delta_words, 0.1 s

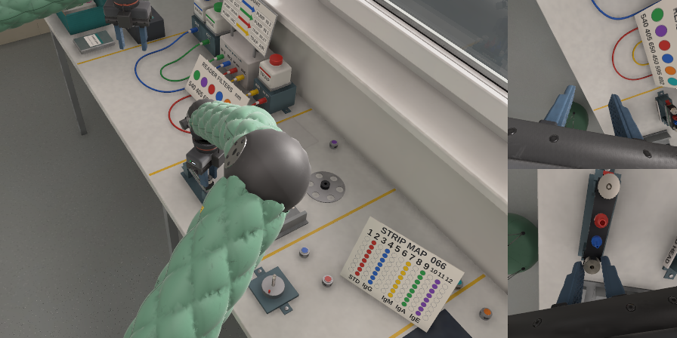R -77 985 862, 0 100 0, 56 0 83, 26. L -294 792 1164, 0 100 0, 100 0 -7, 50. Camera 1072, 3 74 67, 100 -4 0

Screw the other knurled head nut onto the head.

R right 0 ccw 3 open 10 L right 1 tipaway 0
